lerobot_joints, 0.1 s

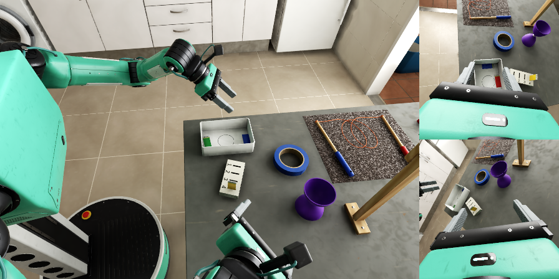R joints 29 51 0 119 -102 82 15, 576 -323 1020, 58 53 -62, 44 -84 -31, 110. L joints 52 29 -41 116 -138 86 32, 644 96 973, 64 -34 -69, -43 -90 5, 66. Torso joints 554. Camera 440 -457 1507, 14 61 -78, 96 -26 -3
{"right_j1.pos": 28.6, "right_j2.pos": 50.8, "right_j3.pos": -0.2, "right_j4.pos": 119.4, "right_j5.pos": -101.7, "right_j6.pos": 82.2, "right_j7.pos": 15.5, "right_grip.pos": 100, "left_j1.pos": 51.8, "left_j2.pos": 29.2, "left_j3.pos": -41.0, "left_j4.pos": 115.6, "left_j5.pos": -138.3, "left_j6.pos": 85.9, "left_j7.pos": 32.1, "left_grip.pos": 60, "t1.pos": 554.5}

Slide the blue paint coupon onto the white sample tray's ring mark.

{"right_j1.pos": 28.5, "right_j2.pos": 50.8, "right_j3.pos": -0.1, "right_j4.pos": 119.4, "right_j5.pos": -101.7, "right_j6.pos": 82.2, "right_j7.pos": 15.4, "right_grip.pos": 100, "left_j1.pos": 53.4, "left_j2.pos": 23.7, "left_j3.pos": -45.5, "left_j4.pos": 107.8, "left_j5.pos": -143.4, "left_j6.pos": 88.4, "left_j7.pos": 35.4, "left_grip.pos": 60, "t1.pos": 554.5}
